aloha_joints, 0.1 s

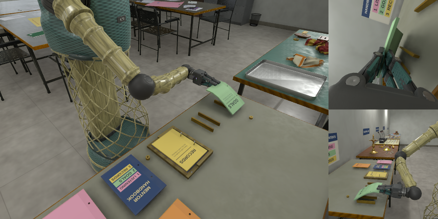R joints 54 3 77 91 -34 111 13, 685 194 101, 97 -25 1, 1 0 -100, 6. Torso joints 749. Base. Camera 964 -765 653, -43 66 -61, 84 55 0
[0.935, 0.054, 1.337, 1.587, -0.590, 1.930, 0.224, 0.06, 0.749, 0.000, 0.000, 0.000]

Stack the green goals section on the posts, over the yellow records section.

[0.885, 0.143, 1.384, 1.663, -0.776, 1.920, 0.155, 0.00, 0.748, 0.000, 0.000, 0.000]
